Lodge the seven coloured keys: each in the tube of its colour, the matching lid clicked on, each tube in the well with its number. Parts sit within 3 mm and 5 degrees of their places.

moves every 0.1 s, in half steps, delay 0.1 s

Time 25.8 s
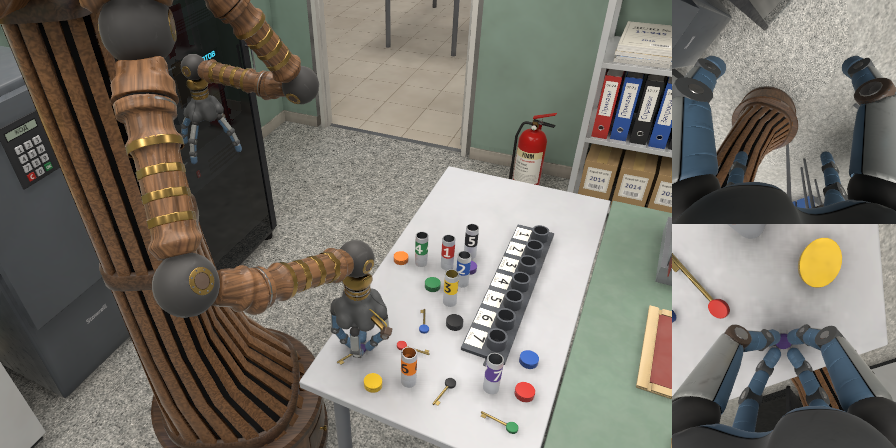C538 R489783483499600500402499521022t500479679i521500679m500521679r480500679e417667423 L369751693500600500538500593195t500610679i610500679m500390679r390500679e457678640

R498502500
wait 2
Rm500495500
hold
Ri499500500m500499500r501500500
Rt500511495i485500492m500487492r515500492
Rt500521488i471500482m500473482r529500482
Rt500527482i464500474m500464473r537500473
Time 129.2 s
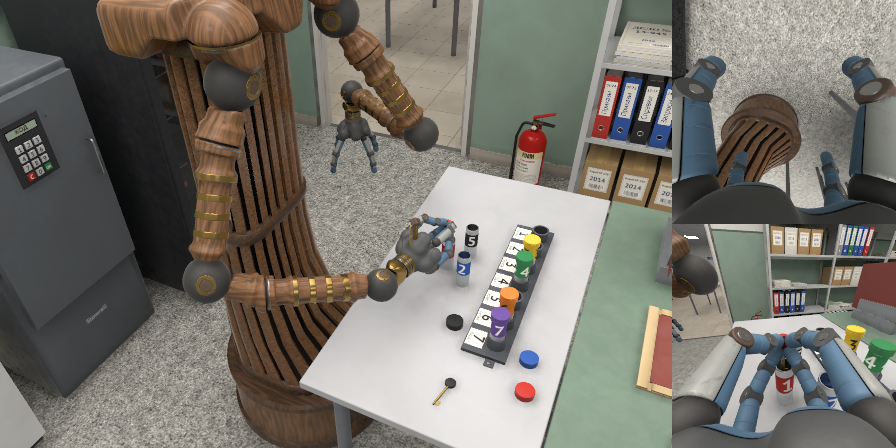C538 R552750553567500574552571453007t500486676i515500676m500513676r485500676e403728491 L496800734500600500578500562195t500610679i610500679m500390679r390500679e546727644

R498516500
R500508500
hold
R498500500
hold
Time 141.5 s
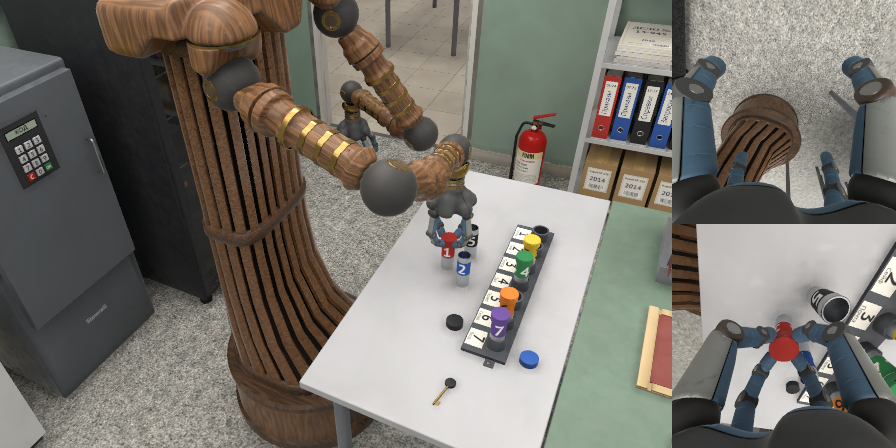C538 R556761556501600500555500417036t500472677i528501677m499528677r472500677e507657470 L496800734500600500578500562195t500610679i610500679m500390679r390500679e546727644

hold
R496528499500502500500
R496520499
R496506499
R496490499
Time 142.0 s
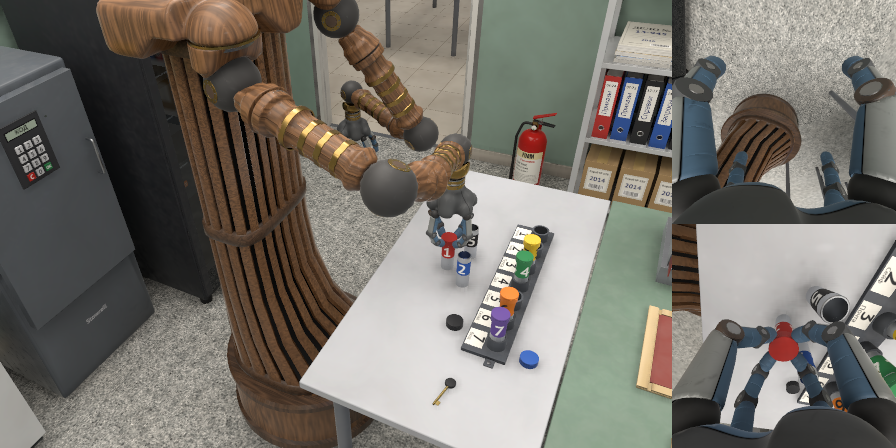C538 R556761556500600500555500416036t500472678i527501677m499528677r472499677e507657470 L496800734500600500578500562195t500610679i610500679m500390679r390500679e546727644

R496470501e501482496
R498436500e505460495
R502406502e507442492
R520390508e512440499
R548390514e524444515
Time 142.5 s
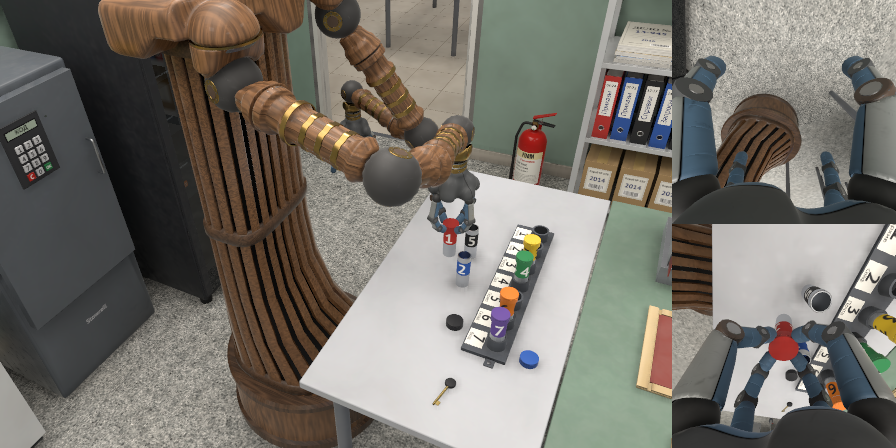C538 R557746556501600500554500416036t500472678i528501677m499528677r471499677e507650468 L496800734500600500578500562195t500610679i610500679m500390679r390500679e546727644

R576404522e541450540
R601428529
R614452536
R621470537e559496583
R623486537e559500594
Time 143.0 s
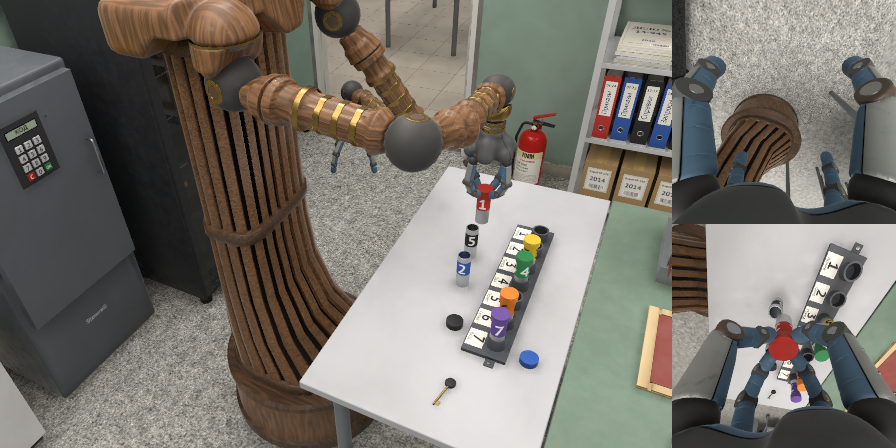C538 R583725564499600500554500416036t500472678i528501677m499528677r471499677e518639480 L496800734500600500578500562195t500610679i610500679m500390679r390500679e546727644

R623496537e559504604
R618508536e549514604
R609520531e544520607
R596534528
R581558523
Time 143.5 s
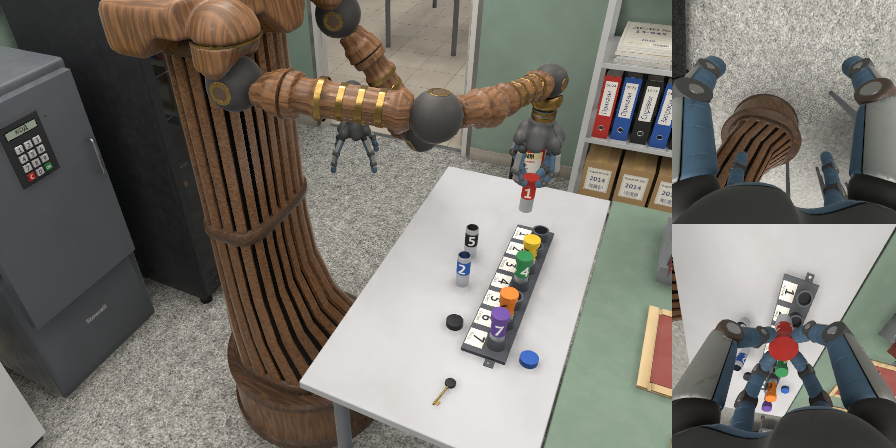C538 R615727574498600500554501416036t500472678i528501677m499528677r471499677e533641508 L496800734500600500578500562195t500610679i610500679m500390679r390500679e546727644

R565574517
R537574508
R515560503
R502534498
hold
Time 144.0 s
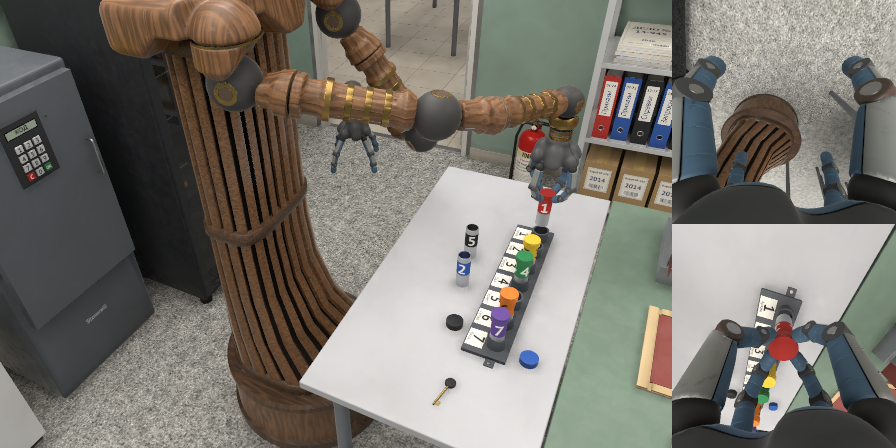C538 R628744578499600500554501416036t500472678i528501677m499528677r471499677e537652530 L496800734500600500578500562195t500610679i610500679m500390679r390500679e546727644

hold
hold
hold
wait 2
R495496497
hold
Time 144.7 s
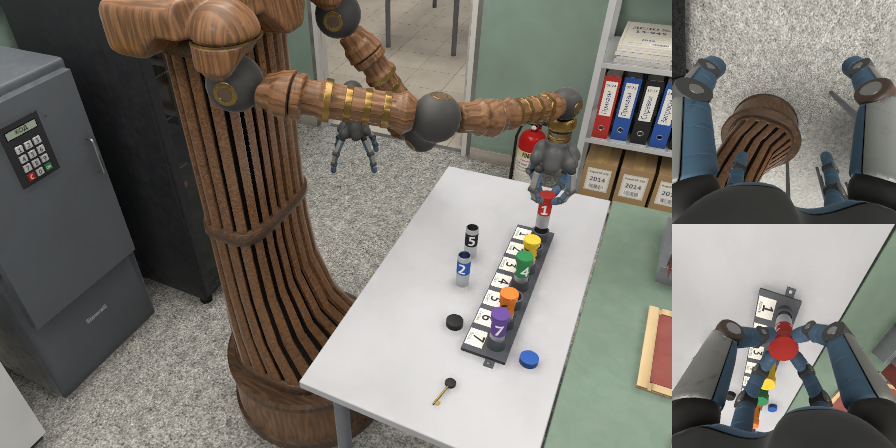C538 R628745578500600500554500416036t500472678i528501677m499528677r471499677e537653529 L496800734500600500578500562195t500610679i610500679m500390679r390500679e546727644

hold
R496498499
hold
R496504499e503498514
R496514499502500500500
R496518501
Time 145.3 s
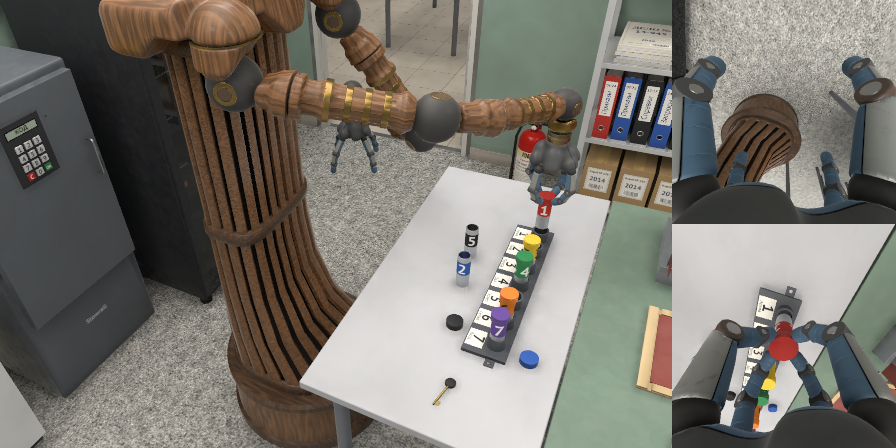C538 R628745578500600500554500416036t500472678i528501677m499528677r471499677e537653529 L496800734500600500578500562195t500610679i610500679m500390679r390500679e546727644

R494520499
R496518499
R496520499
R496522501
R496526501
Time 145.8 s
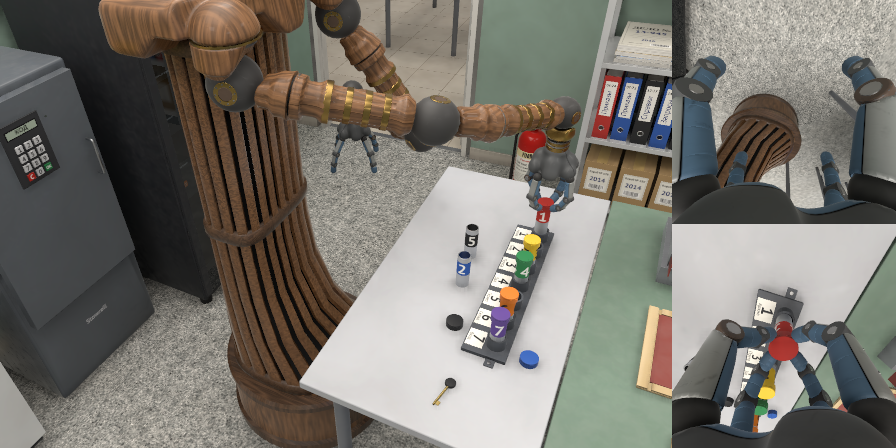C538 R628751578500600501554500416036t500472678i527501677m499528677r471499677e536656531 L496800734500600500578500562195t500610679i610500679m500390679r390500679e546727644

R496526499
R495520497
R495512497
Ri465498478m502463477r537502477
hold
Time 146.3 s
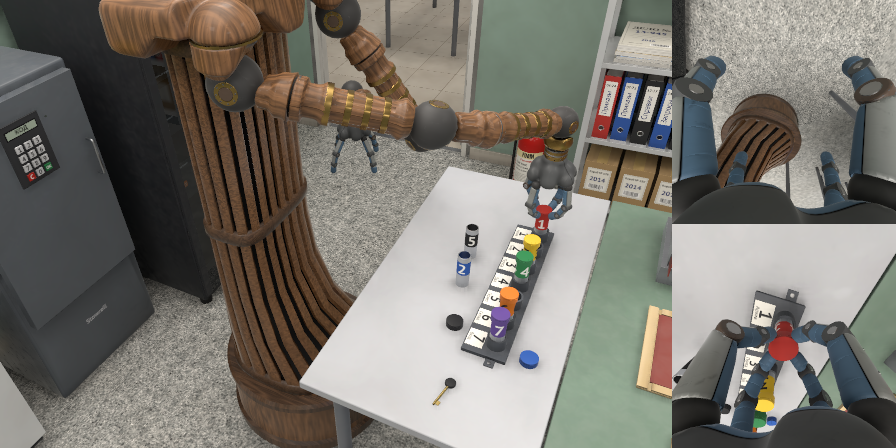C538 R628757578500600501554500416036t500472678i528501677m499528677r471499677e536660533 L496800734500600500578500562195t500610679i610500679m500390679r390500679e546727644

R496502499
hold
Rt500513493i481499490m501480490r520501490
Rt500501500i499500500m500499500r501500500
Rt500499500i501500500m500501500r499500500
Rt500499500i501500500m500501500r499500500
Rt500498499i501500499m500501499r499500499
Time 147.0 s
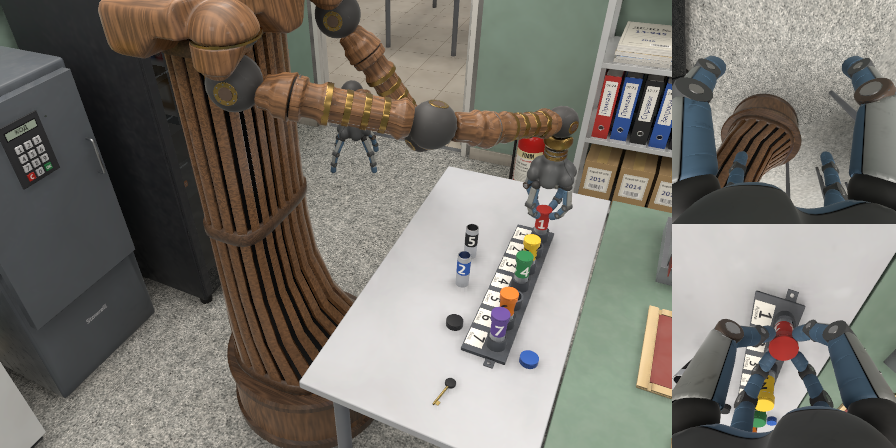C538 R628757578501600501554500416041t500470678i530500678m499530678r470500678e536660533 L496800734500600500578500562195t500610679i610500679m500390679r390500679e546727644

Rt500498500i502500500m500502500r498500500
Rt500497500i502500500m500502500r497500500
Rt500499500
Rr499500500
Rr501500500
Rt500499500m500501500r501500500
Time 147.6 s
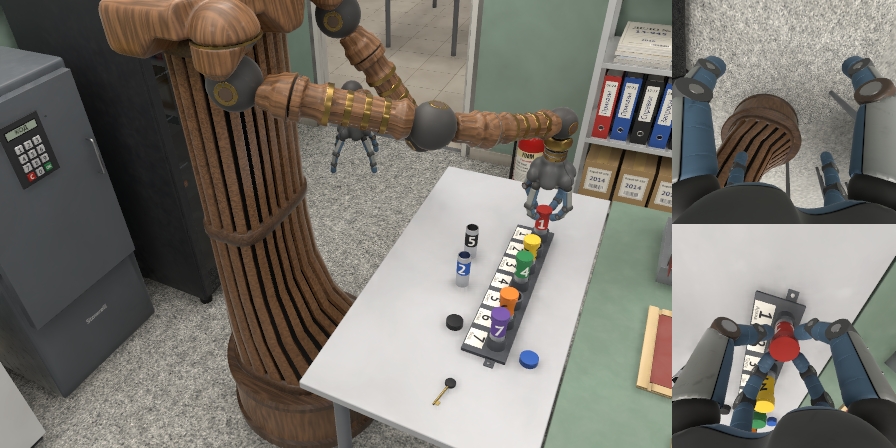C538 R627758578500600501554500416047t500466678i533500678m500533678r467500678e536660533 L496800734500600500578500562195t500610679i610500679m500390679r390500679e546727644

Ri502500501m500502501r499500501
Rt500498501m500503501r498500501
Rt500495501i506500501m500506501r494500501
hold
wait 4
R496468501t500501500i499500500m500499500r501500500
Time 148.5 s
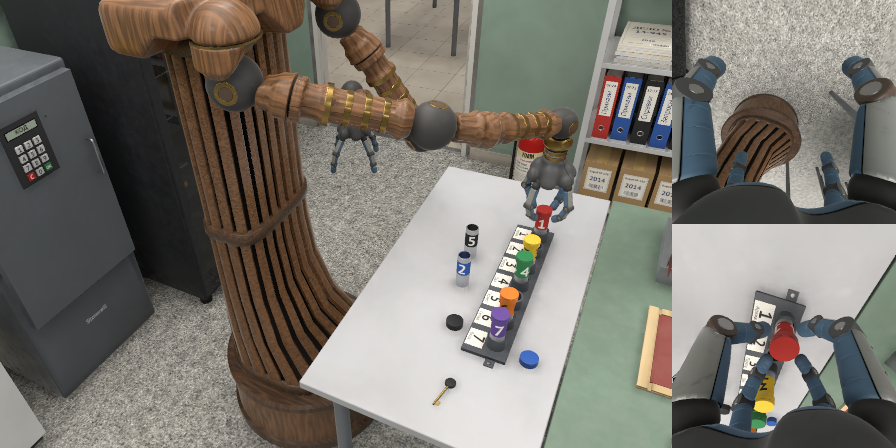C538 R627758578500600501554500416058t500461679i539500679m500539679r461500679e536660533 L496800734500600500578500562195t500610679i610500679m500390679r390500679e546727644

R494440493t500508497i489500496m500489496r511500496e506470482
R485434460t500502500i498500500m500497500r502500500e503460446
R472446426500502502500t500505498i493500497m500492497r507500497
R461466396502508502500t500512495i482500492m500482492r517500492
R456486381502510502500t500501500i498500500m500498500r501500500e467492388
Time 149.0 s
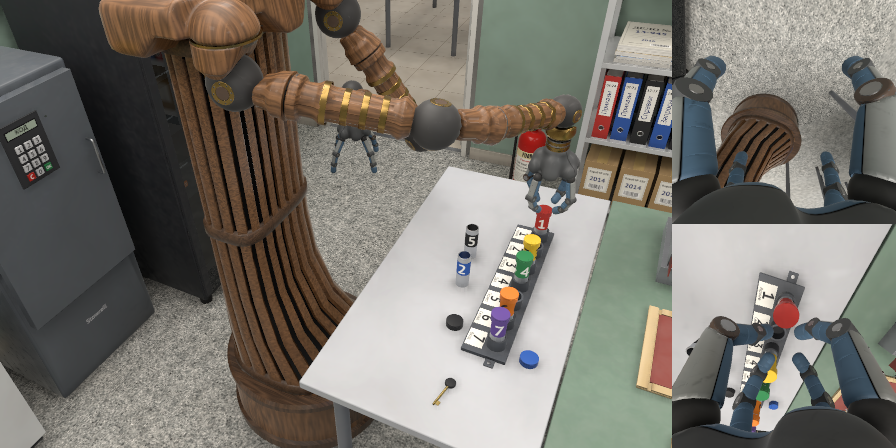C538 R624745567501600500553500415044t500467677i532500677m500531677r468500676e535652519 L496800734500600500578500562195t500610679i610500679m500390679r390500679e546727644

R454498375500512502500t500505499i492500498m500493498r507500498e461494396
R455498377498514502500t500492504i512500506m500512506r489500506e457498405
R455498377498512502500e454500412
R457498376500512502500e449498415
R457500376500512500500e448498421
